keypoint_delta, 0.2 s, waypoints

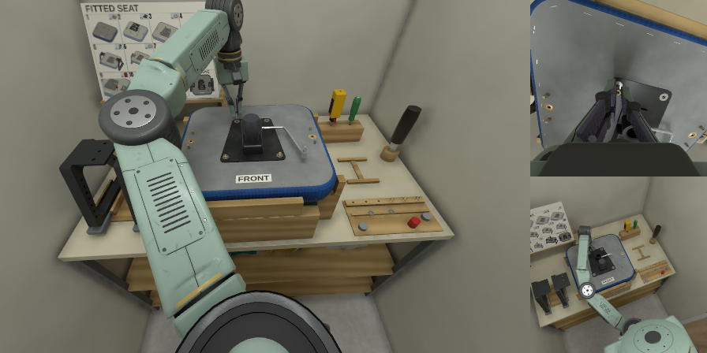R -93 354 624, 0 100 2, 95 -1 31, 7. Base. Head -4 47. Camera 1328, 0 73 68, 100 0 0

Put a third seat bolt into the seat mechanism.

R500510498505499502496499500 B500500500
